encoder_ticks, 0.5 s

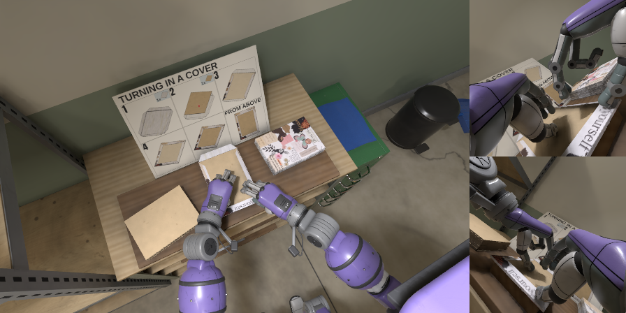R joints 14 6 -24 112 10 -27 -5, 482 16 71, 59 31 -75, 66 35 67, 37, tips 15 21 124, 24 72 125, 6 73 125, -10 40 66. L joints 28 20 -19 96 63 -29 -42, 546 58 59, 50 -41 -76, -59 48 -65, 16, tips 15 -32 124, 24 -63 125, 6 -63 125, -10 -40 66. Torso joints 489. Base. Camera 287 151 900, 36 -16 -92, -41 -91 0
2212,2120,1777,3320,2161,1740,1988,37,15,21,124,24,72,125,6,73,125,-10,40,66,2371,2274,1830,3141,2770,1723,1572,16,15,-32,124,24,-63,125,6,-63,125,-10,-40,66,489,0,0,2048

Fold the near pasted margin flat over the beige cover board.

2219,2120,1776,3310,2163,1746,1988,38,14,19,125,23,73,125,6,73,125,-10,40,66,2371,2274,1828,3137,2773,1724,1568,28,14,-20,126,24,-63,126,6,-63,125,-10,-40,66,489,0,0,2048
